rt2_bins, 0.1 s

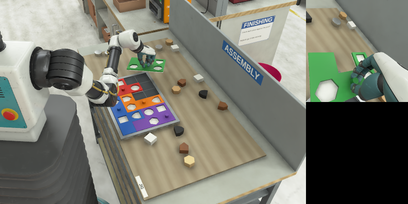R 576 -366 102, -1 0 -100, 70 -72 -1, 7, tips 14 35 124, 23 57 125, 6 57 125, -10 43 56, -22 41 51. Base. Camera -691 -485 1021, 73 5 -68, 6 -100 0

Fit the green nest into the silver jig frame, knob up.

0 125 128 128 129 128 154 255 128 128 128 128 128 128 128 128 128 128 128 128 128 128 128 128 128 128
